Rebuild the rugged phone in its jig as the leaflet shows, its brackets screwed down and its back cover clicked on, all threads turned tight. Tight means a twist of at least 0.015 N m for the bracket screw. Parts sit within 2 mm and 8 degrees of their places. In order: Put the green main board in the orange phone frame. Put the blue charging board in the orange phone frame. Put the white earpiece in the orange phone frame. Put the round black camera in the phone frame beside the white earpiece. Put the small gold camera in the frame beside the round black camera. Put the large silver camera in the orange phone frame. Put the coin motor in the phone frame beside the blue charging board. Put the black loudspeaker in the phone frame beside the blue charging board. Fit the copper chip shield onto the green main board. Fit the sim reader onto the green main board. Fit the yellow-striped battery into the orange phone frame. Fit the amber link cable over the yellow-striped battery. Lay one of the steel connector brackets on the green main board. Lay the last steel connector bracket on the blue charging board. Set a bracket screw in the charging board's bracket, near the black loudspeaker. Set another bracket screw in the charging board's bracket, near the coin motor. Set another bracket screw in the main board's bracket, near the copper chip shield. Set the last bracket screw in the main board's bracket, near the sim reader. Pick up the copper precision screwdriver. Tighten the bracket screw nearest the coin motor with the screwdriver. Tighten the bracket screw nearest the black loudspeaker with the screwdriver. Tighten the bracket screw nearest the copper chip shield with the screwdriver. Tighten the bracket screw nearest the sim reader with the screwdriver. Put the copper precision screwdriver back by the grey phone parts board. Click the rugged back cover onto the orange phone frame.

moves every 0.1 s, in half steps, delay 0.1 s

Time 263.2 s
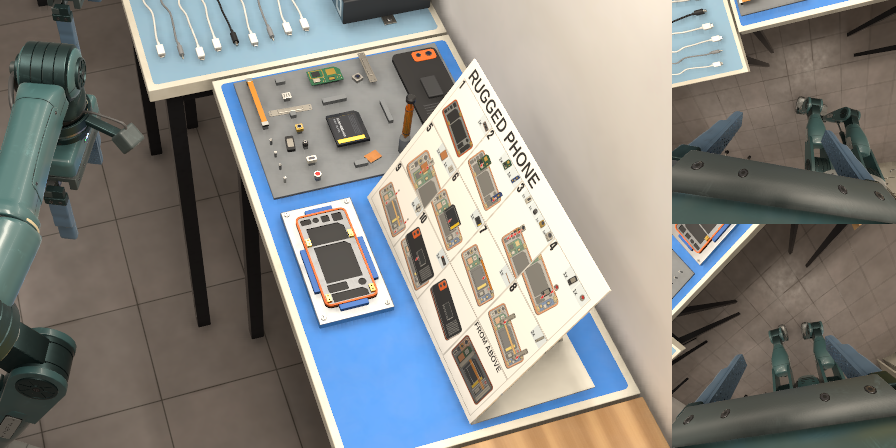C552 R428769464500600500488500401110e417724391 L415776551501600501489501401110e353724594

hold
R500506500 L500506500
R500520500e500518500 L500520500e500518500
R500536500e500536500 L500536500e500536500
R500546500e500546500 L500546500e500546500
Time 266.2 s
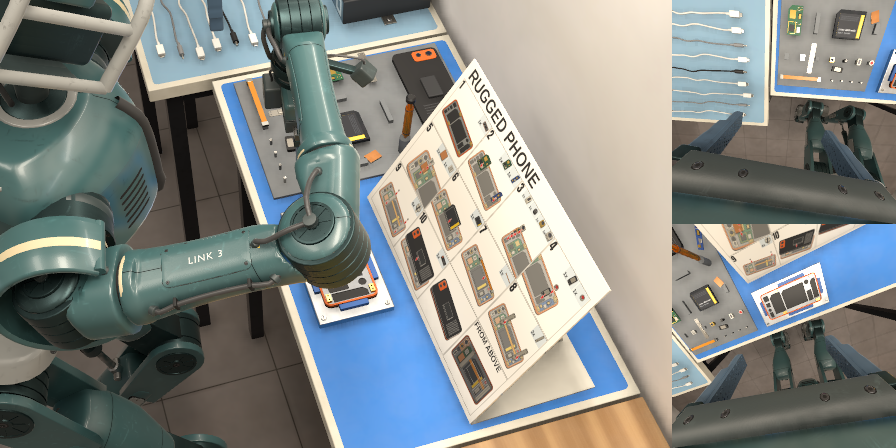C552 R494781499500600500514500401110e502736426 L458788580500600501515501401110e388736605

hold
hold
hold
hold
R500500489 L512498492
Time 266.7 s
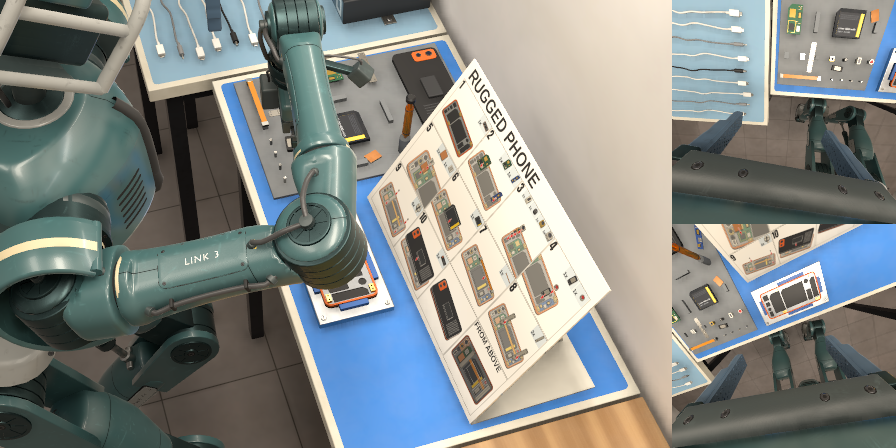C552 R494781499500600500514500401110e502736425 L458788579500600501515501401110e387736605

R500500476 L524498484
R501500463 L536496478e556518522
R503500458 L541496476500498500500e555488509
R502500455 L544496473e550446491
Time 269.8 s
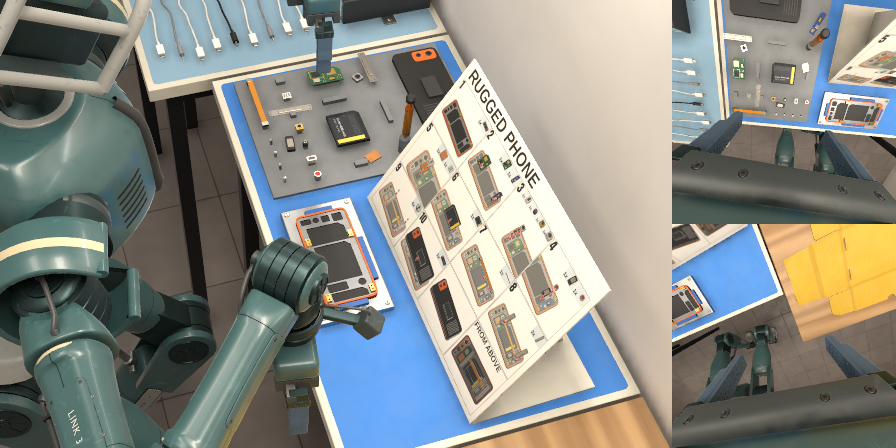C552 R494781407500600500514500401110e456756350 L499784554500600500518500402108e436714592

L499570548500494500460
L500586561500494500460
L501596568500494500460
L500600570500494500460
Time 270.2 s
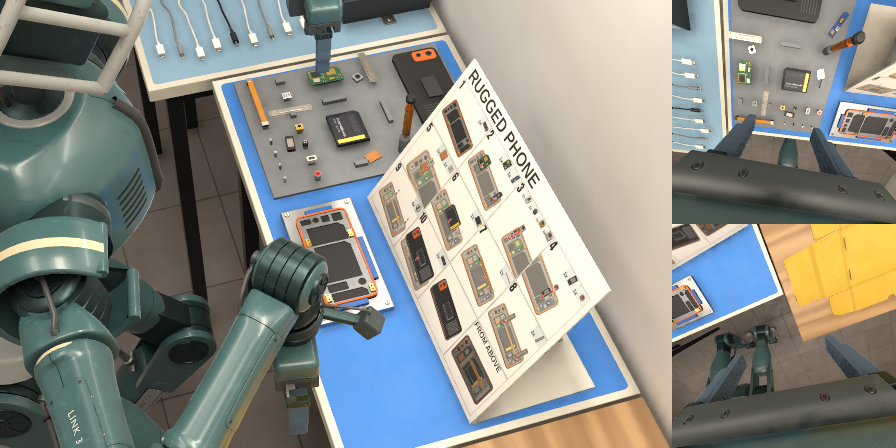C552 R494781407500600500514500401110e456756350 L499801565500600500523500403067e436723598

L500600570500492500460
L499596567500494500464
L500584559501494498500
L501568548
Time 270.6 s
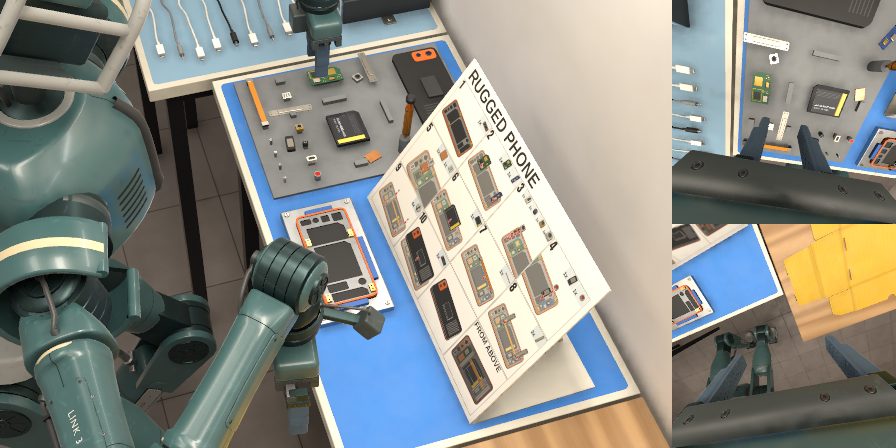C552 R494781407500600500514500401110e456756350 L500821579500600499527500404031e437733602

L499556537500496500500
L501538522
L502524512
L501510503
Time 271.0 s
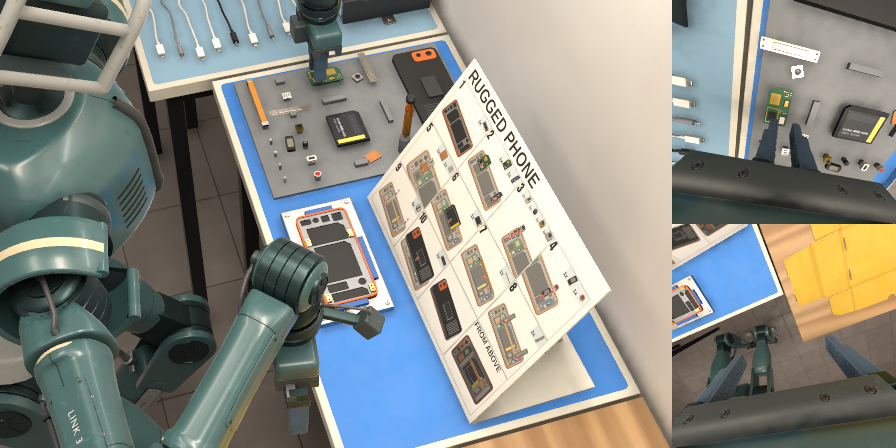C552 R494781407500600500514500401110e456756350 L500832586500600499529499404018e439737604

hold
hold
hold
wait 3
L499508502
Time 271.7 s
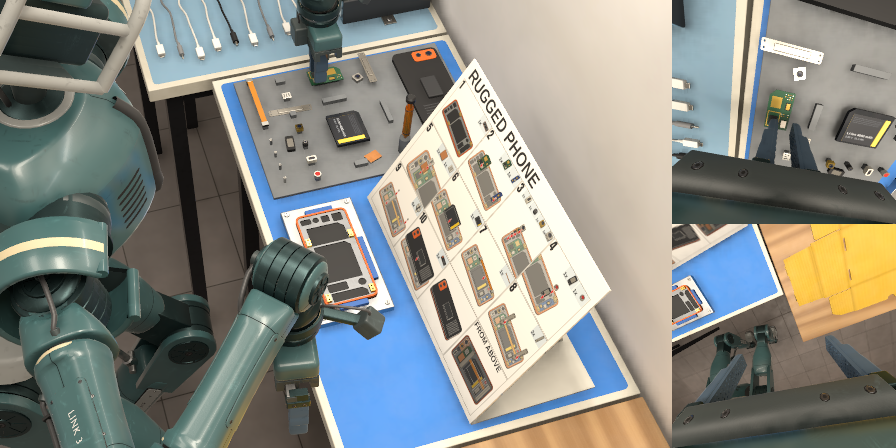C552 R494781407500600500514500401110e456756350 L500833586500600499529500404018e439737603

L497514501
L497516501
L500514500502500501497
L502510501
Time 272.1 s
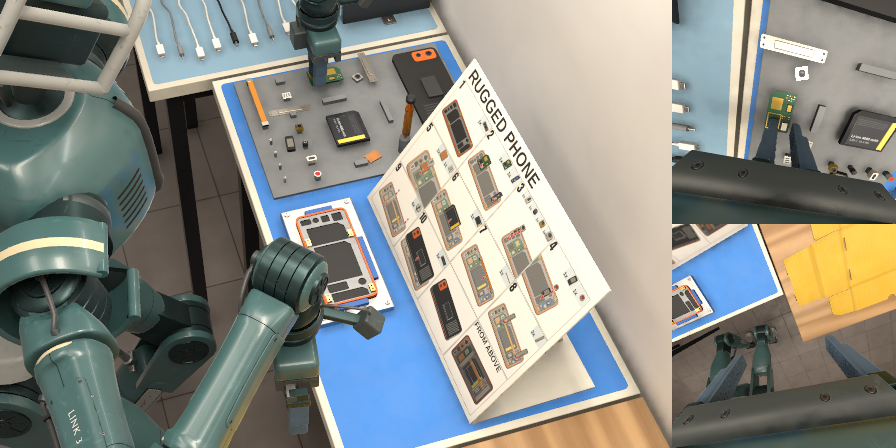C552 R494781407500600500514500401110e456756350 L500836587500600500529500404015e441738603

L500506500
hold
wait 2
L500502500500500500497
hold
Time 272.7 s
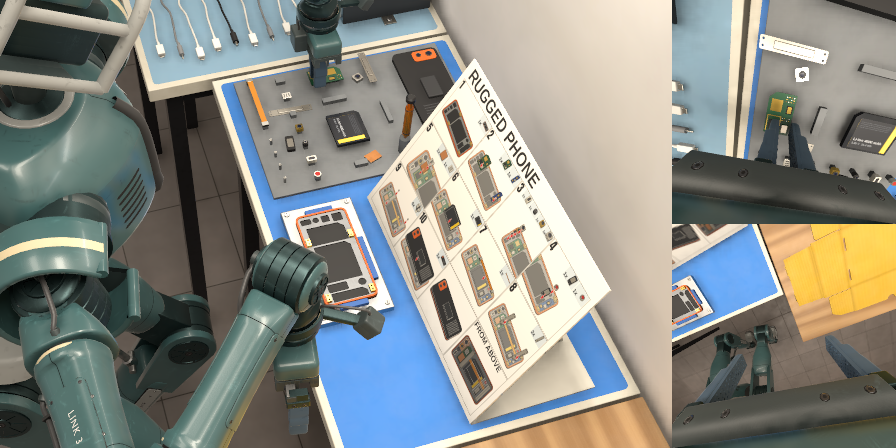C552 R494781407500600500514500401110e456756350 L500836587500600500529500404015e441738603

L498502499498500499497
hold
L497502501500498500497
hold
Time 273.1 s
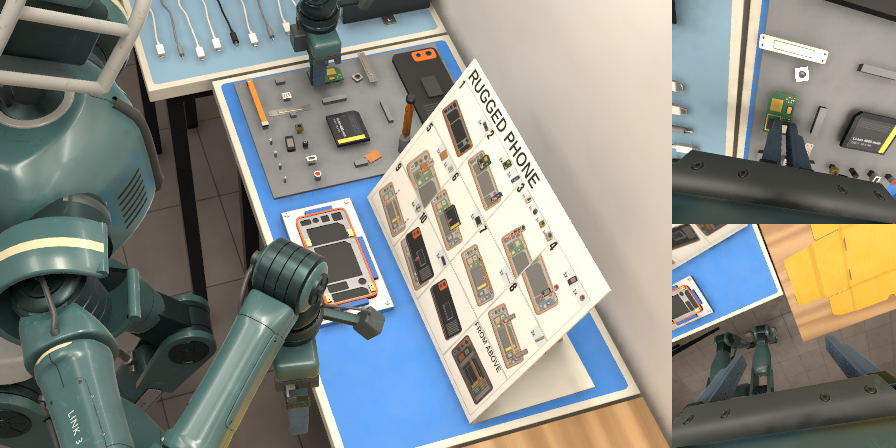C552 R494781407500600500514500401110e456756350 L500836587500600500529500404008e441738603

L500502500
hold
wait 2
L498490499
L496474500501500498500
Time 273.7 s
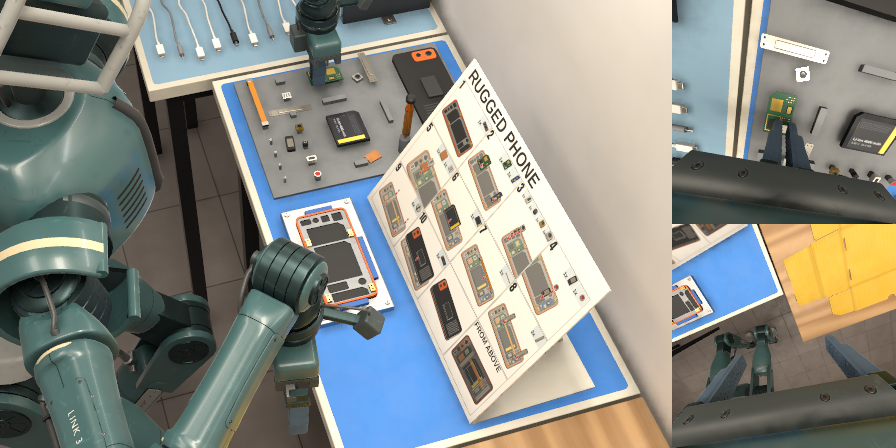C552 R494781407500600500514500401110e456756350 L500836587500600500530500405007e441738603

L483454495503500488500
L468442488504500480500
L458434486505500474500e384514530
L458434486506500472500e371566535
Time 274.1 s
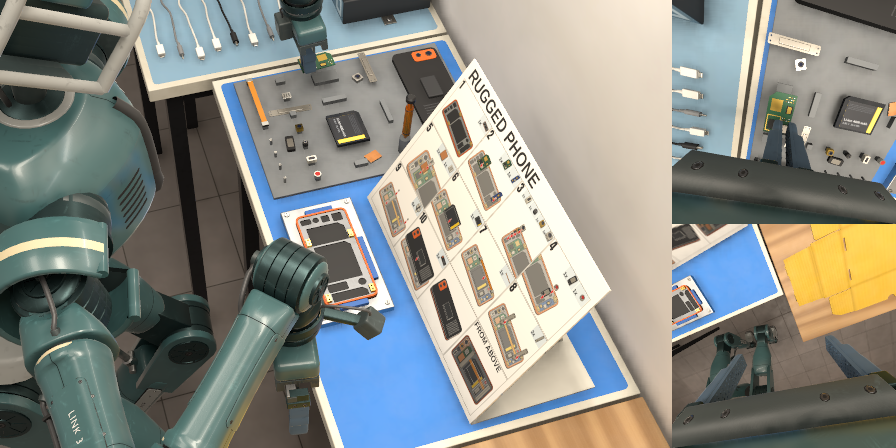C552 R494781407500600500514500401110e456756350 L494824585513599503530499405007e423737608

L464442487506502476500e386604531
L472454490504502482500e418640517
L482466492504500486500e452636505
L487478494504500491500e476612496
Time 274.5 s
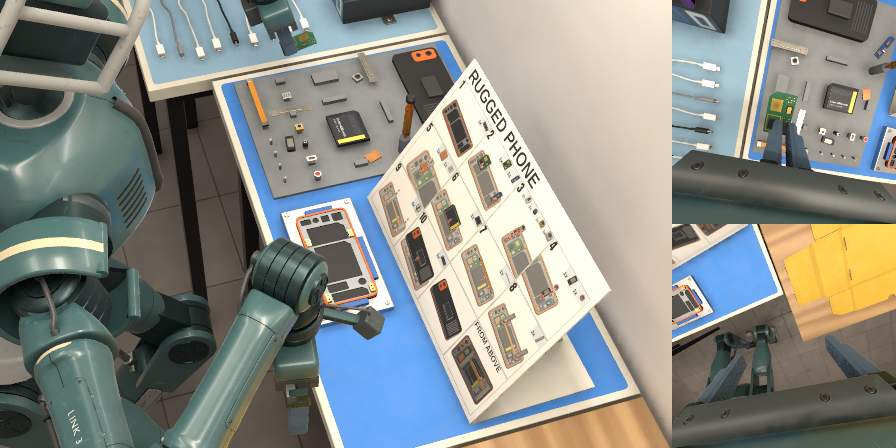C552 R494781407499600500514500401110e456756350 L488814583528596505529497404007e406756613

L491488500e493558495
L497496501500500500500e499520497
Le500504500
hold
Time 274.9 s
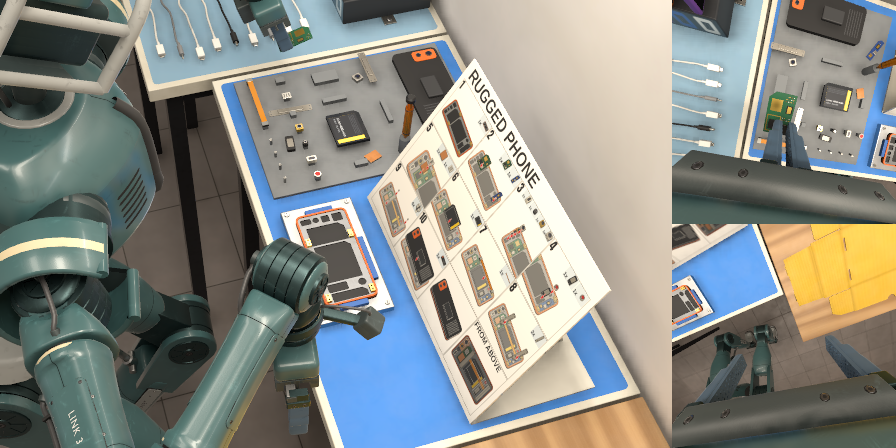C552 R494781407500600500514500401110e456756350 L487812582530595506529497404007e403772612

hold
L500500500
Le503518497
Le504536495
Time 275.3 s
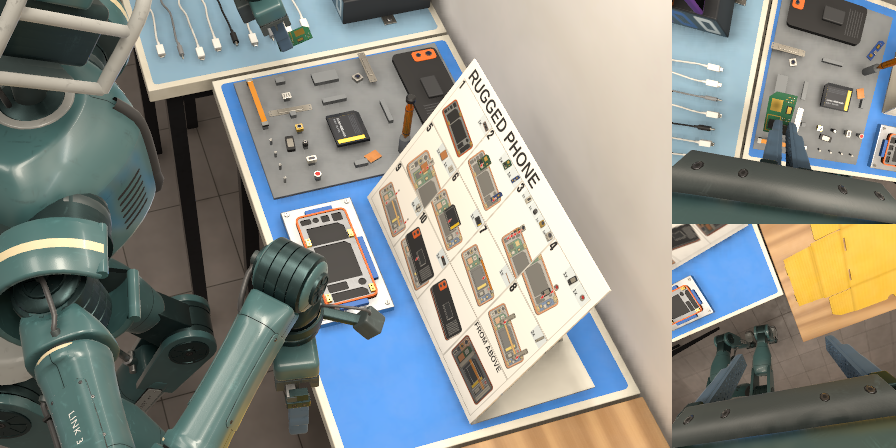C552 R494781407500600500514500401110e456756350 L486812583530595506529497404007e404773612

L502500494e508526497
L505504483
L506506472499500502500
L505510463498500504500
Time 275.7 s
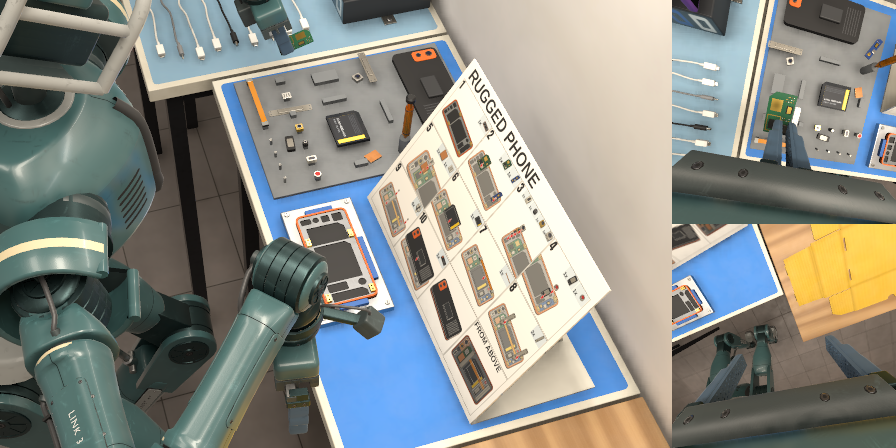C552 R494781407500600500514500401110e456756350 L487813580530595506529497404007e405775612

L507510453499500506500
L510512448499500506500
L515516430499500508500e578566475
L520522404497500512500e602550470
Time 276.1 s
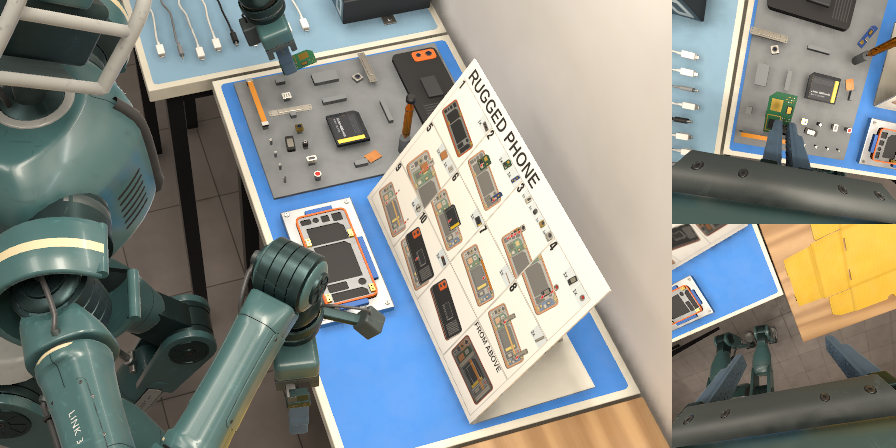C552 R494781407500600500514500401110e456756350 L489815570526596506530498405007e415784610

L524524386497500512500e618530464
L523524381497500512500e618512460
L521524381496500514500e616496454
L521526381496500514500e611484450
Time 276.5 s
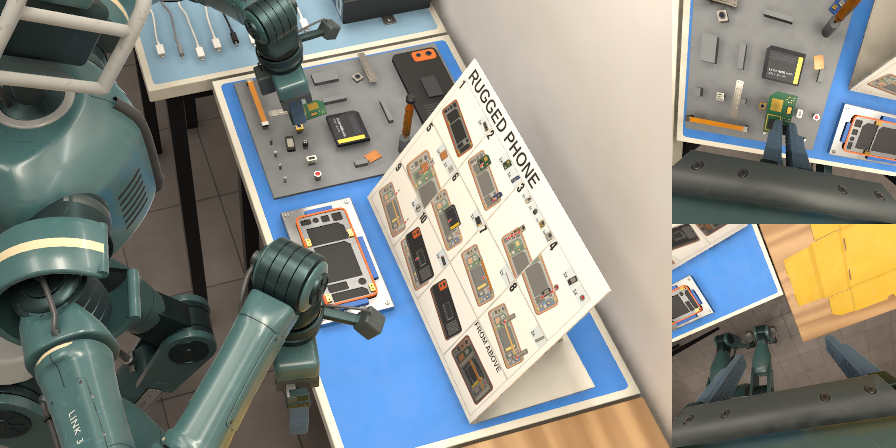C552 R494781407500600500514500401110e456756350 L494821542516599504530499405007e445791599

L521528381496500514500e607472444
L521526381496502514500e602466435
L521526387497502512500e587486425
L519524397495500511500e567508420
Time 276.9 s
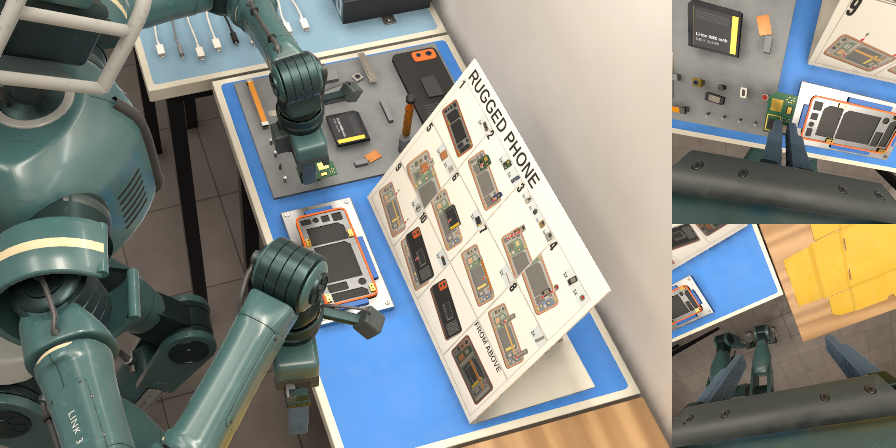C552 R494781407500600500514500401110e456756350 L499826517506600502530500404007e467786584

L516522413496500509500
L513520429497500507500
L508520451498500506500
L504518476
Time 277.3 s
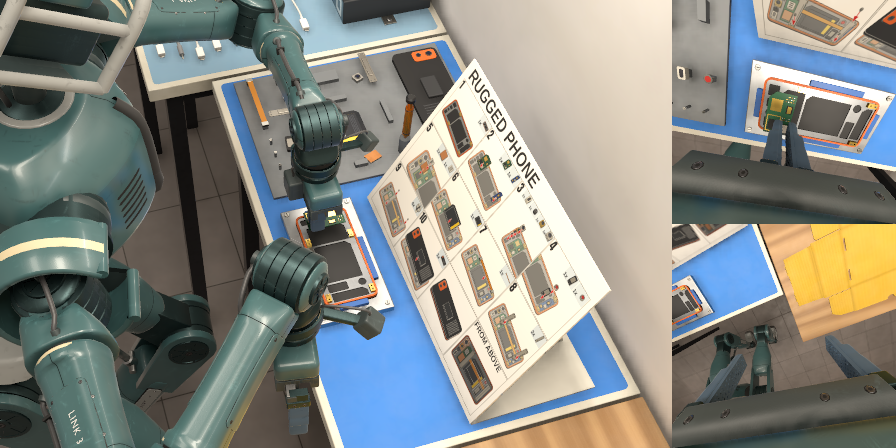C552 R494781407500600500514500401110e456756350 L501830502501600501530501405007e474789572

L502512490
hold
hold
hold
hold
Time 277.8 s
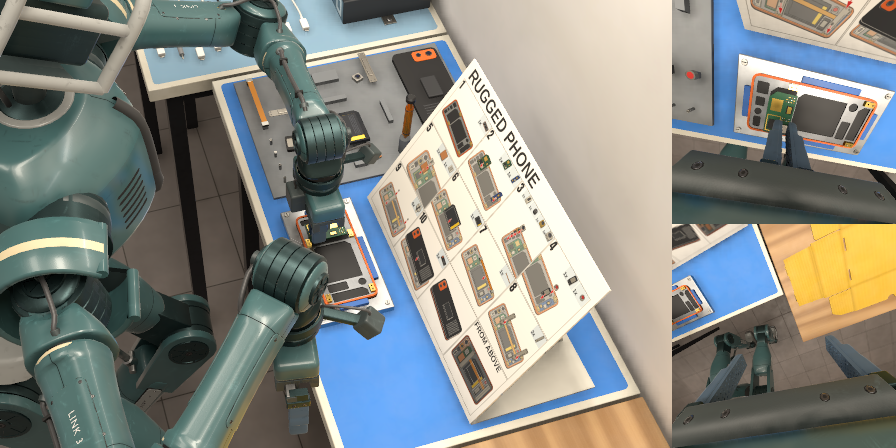C552 R494781407500600500514500401110e456756350 L501833500500600500530500405007e475790569

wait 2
L504510502
L506518502500498500500
L504518502
L502514501
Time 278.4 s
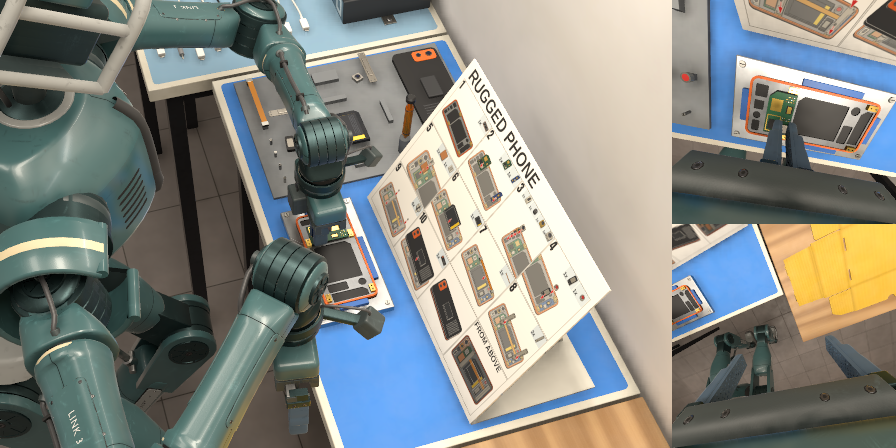C552 R494781407500600500514500401110e456756350 L502835500500600500531500405007e475791569

L500508500
hold
hold
L500502500500500500507
hold
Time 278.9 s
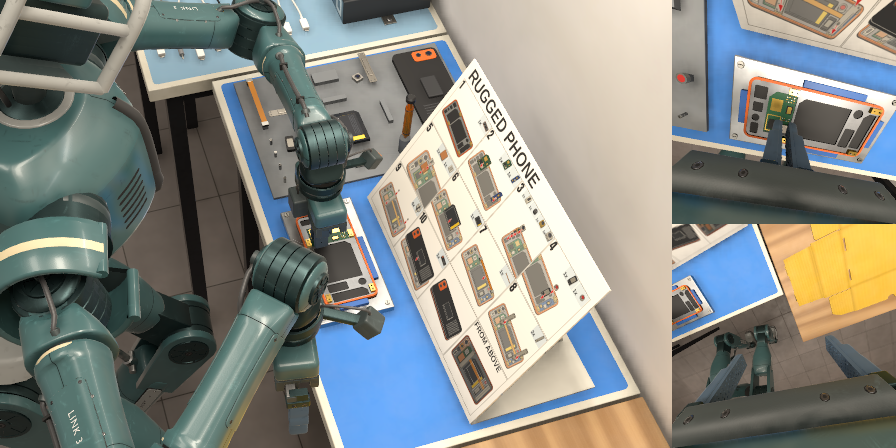C552 R494781407500600500514500401110e456756350 L502836500500600500531500405008e475792569

hold
hold
L500496500
L500484500
L499462506
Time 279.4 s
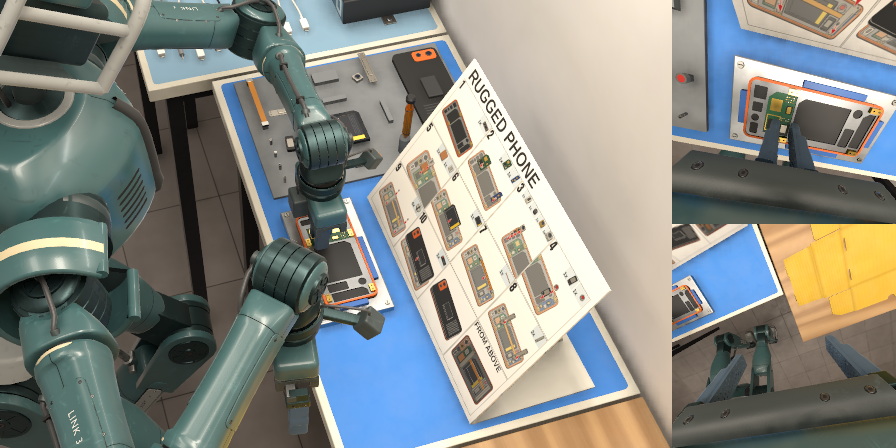C552 R494781407500600500514500401110e456756350 L502836501500600500531500405014e475792569

L500438515500502500500e510454517
L498440545501506503503e498444540
L496462583499510506500e470458568
L495484611499512508500e446476583
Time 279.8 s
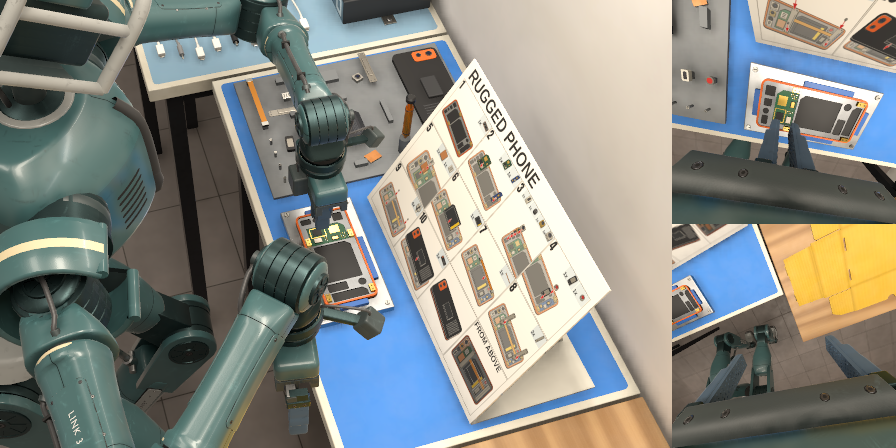C552 R494781407500600500514500401110e456756350 L502825505500600501529501404015e475784573

L494496619501512507500
L496500620501512507500
L497502621500514509500
L509500620500514509500
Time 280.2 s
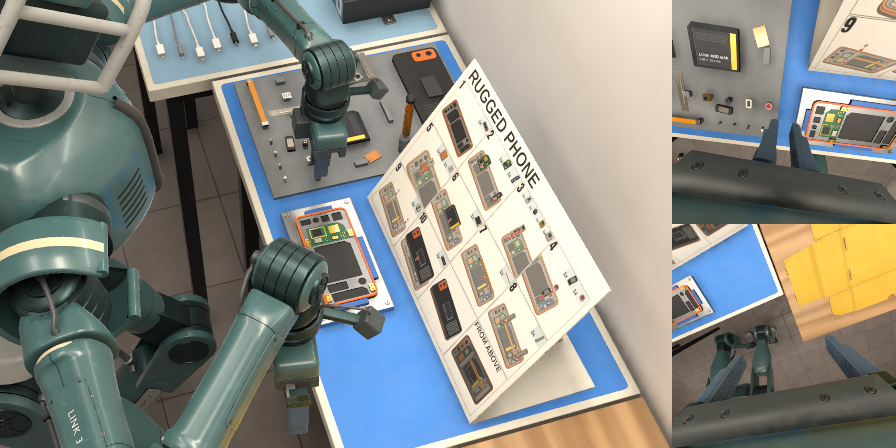C552 R494781407500600500514500401110e456756350 L501823533494600501519502402017e459779594

L526500612500514509500
L549500602500516509500
L575500587501516507500
L595500568501516507500
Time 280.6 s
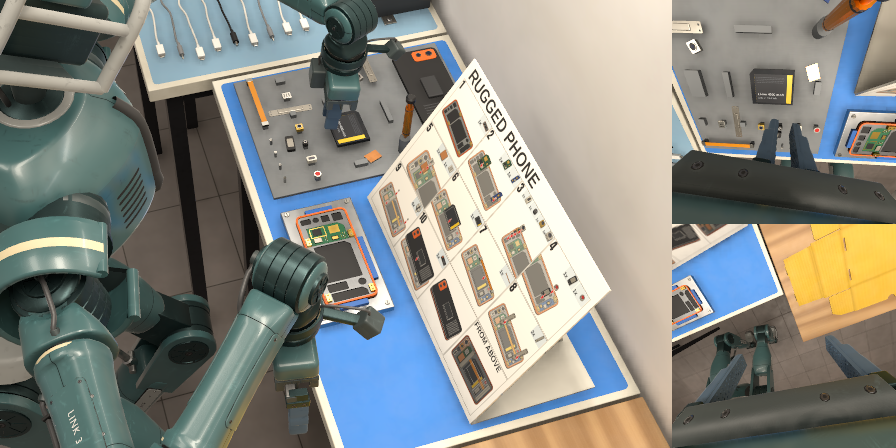C552 R494781407500600500514500401110e456756350 L507823554487599501509502400017e454777598

L607500551501514507500e571482448
L607500536499514506500
L601500524500514504500
L591500511500512504500
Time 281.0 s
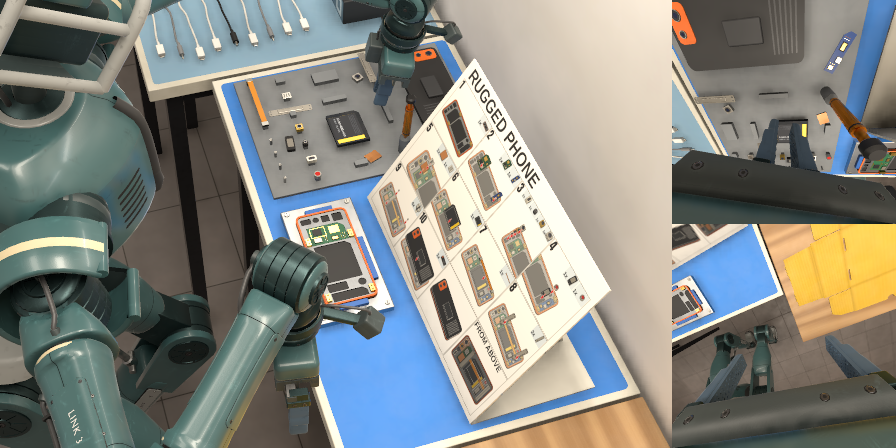C552 R494781407500600500514500401110e456756350 L528823566481598502499502400017e467774588

L576500492500512504500
L559500475500510504500
L535500469501508503500
L517498470502506501500
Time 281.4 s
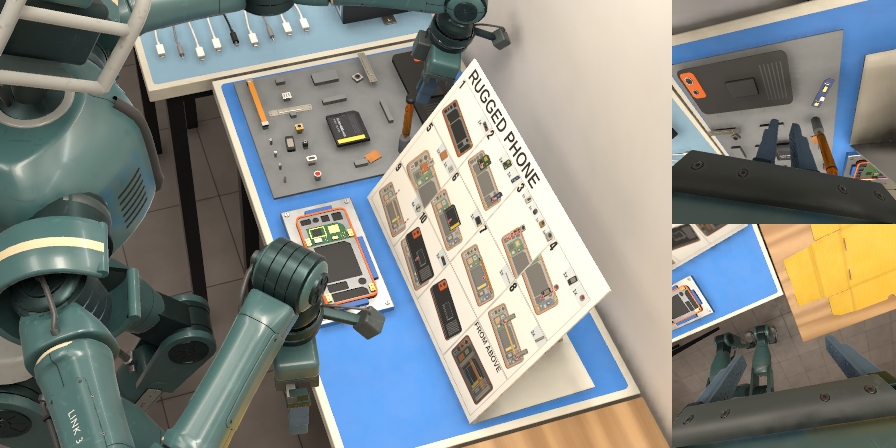C552 R494781407500600500514500401110e456756350 L543823565477597502491500400017e481770569

L508500477
L505504474500502500500
L505514459499504502500
L505526450500506504500
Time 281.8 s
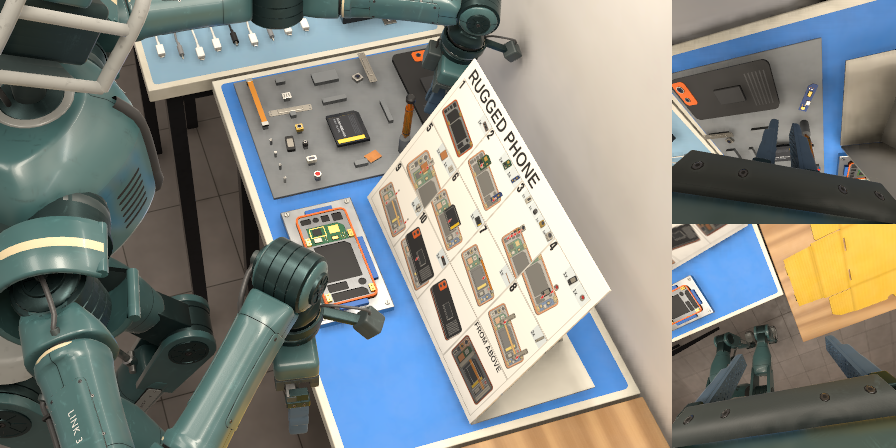C552 R494781407500600500514500401110e456756350 L546823559476597503488500401017e484770562

L504540460
L502544479499502502500
L501538492
L501522498
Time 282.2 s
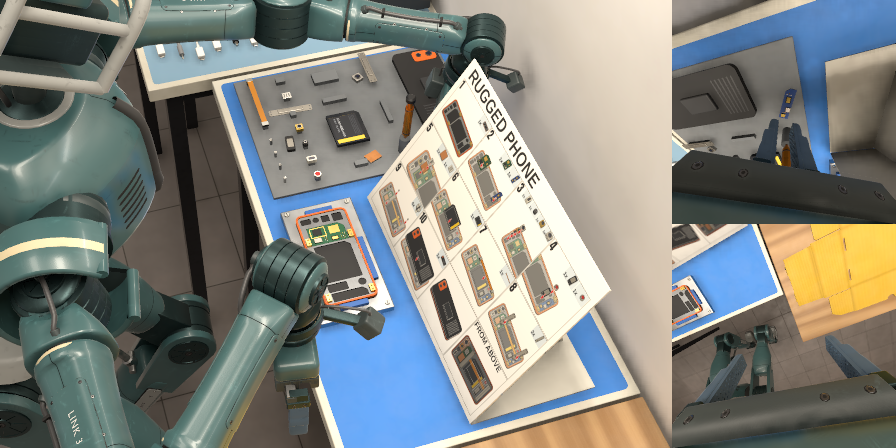C552 R494781407500600500514500401110e456756350 L546831551474596504485500401017e486773555

L501510498
hold
L500500500
hold
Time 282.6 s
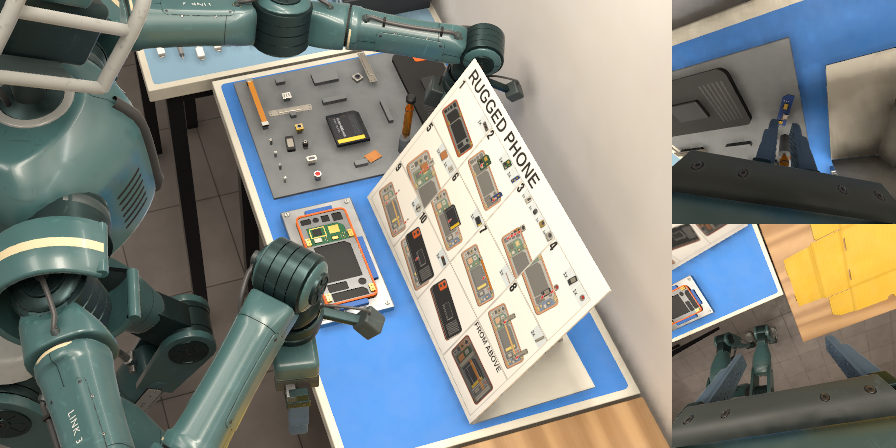C552 R494781407500600500514500401110e456756350 L546834551474596504484500401017e486774553

hold
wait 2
L499510502
L499518502501500498497
L500520500
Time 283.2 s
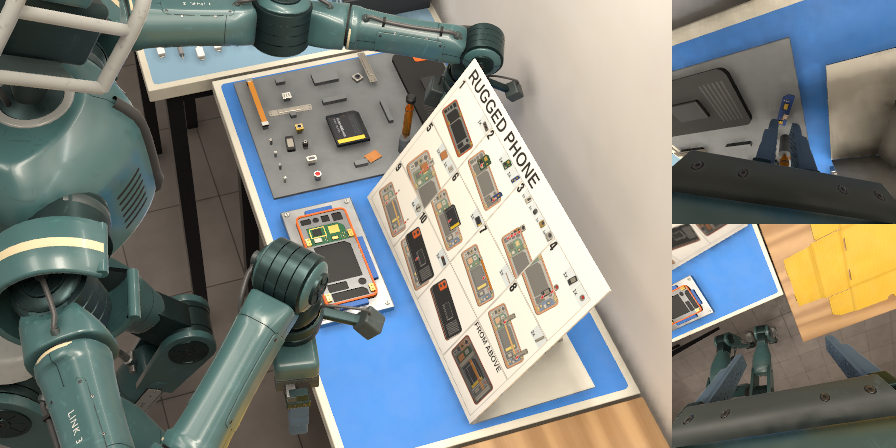C552 R494781407500600500514500401110e456756350 L546834551474596504485500401017e486775553

L500514500
L501510498
L500508500
hold
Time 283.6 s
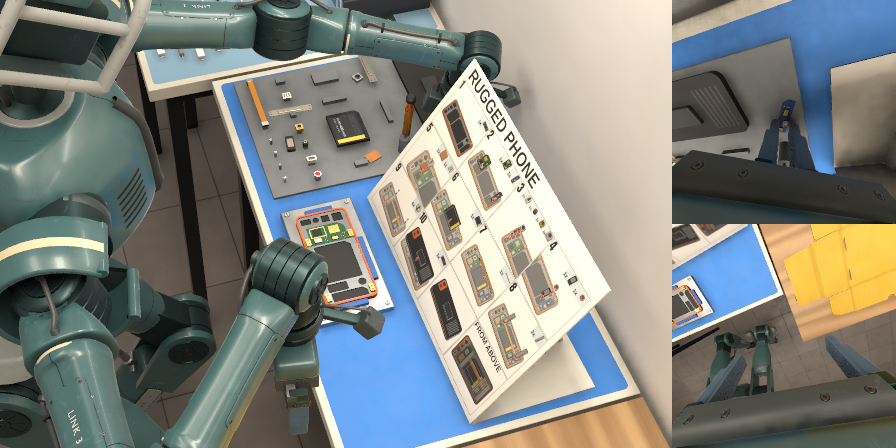C552 R494781407500600500514500401110e456756350 L546838551475597504484500401014e486776553

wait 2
L500500500
L500498500500500500497
hold
L500500500500500500497
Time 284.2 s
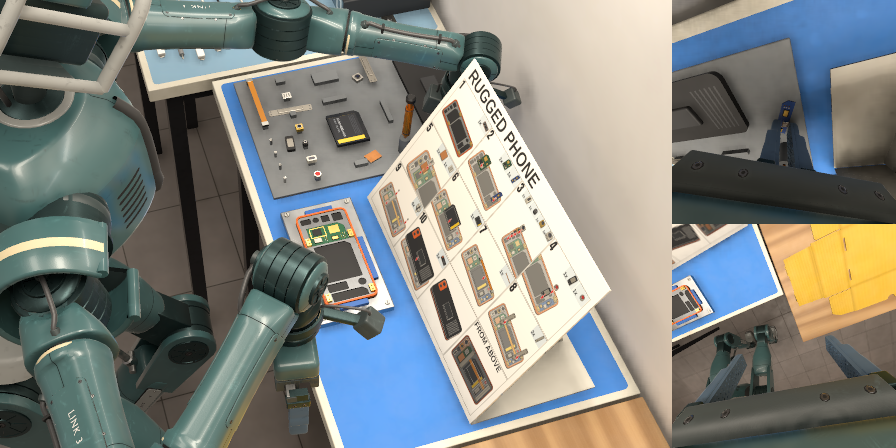C552 R494781407500600500514500401110e456756350 L546838551475597504484500401011e486776553

hold
hold
hold
L500500500500500500497
hold
